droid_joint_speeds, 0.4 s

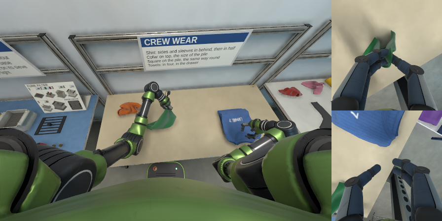R joints 61 8 104 43 -109 103, 347 -553 1087, 0 0 -100, -85 -53 0, 26, tips 0 -22 146, 12 21 147, -12 21 146. L joints -15 19 86 49 -105 83, 547 -13 1082, 9 -19 -98, -54 -84 11, 0, tips 0 10 144, 12 -3 146, -12 -2 145. Torso joints 839. Base. Head 0 60. Camera 100 -2 1828, 49 0 -87, 0 -100 0

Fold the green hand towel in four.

[0.00, 0.00, 0.00, 0.00, 0.00, 0.00, 0.80, 0.000, 0.000, 0.000, 0.000, 0.000, 0.000, 0.000, 0.000, 0.000, 0.00, 0.00, 0.00, 0.00, 0.00, 0.00, 1.00, 0.000, 0.000, 0.000, 0.000, 0.000, 0.000, 0.000, 0.000, 0.000, 0.000, 0.000, 0.000, 0.000, 0.00, 0.00]
